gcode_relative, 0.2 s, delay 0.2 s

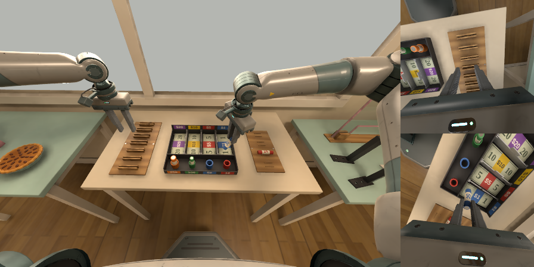R 525 -140 137, 12 -3 -99, 91 40 10, 21. L 555 325 168, 0 0 -100, 1 100 0, 44. Base. Head 0 47. Camera 136 1 585, 68 0 -73, 0 -100 0

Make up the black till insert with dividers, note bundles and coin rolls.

T1 G91 G1 X-19.5 Y30.9 Z-2.2 A-7.7 B-1.7 C2.2 S1.3
T2 G91 G1 X0.0 Y0.4 Z-0.1
